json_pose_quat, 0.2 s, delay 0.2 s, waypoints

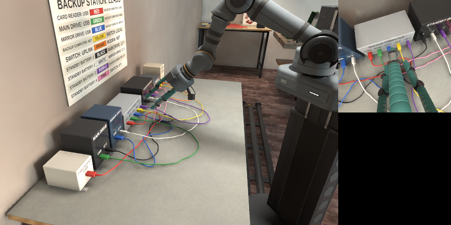R 570 -321 106, 54 -46 -71, -29 -89 36, 50. Base. Camera 900 618 552, -35 -82 -45, -92 39 1
{"arm": {"position": [0.570, -0.321, 0.106], "rotation": [0.222, 0.920, -0.083, 0.313], "gripper": 0.050}, "base": [0.000, 0.000, 0.000]}

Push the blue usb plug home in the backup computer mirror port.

{"arm": {"position": [0.493, -0.309, 0.141], "rotation": [0.216, 0.922, -0.078, 0.313]}}
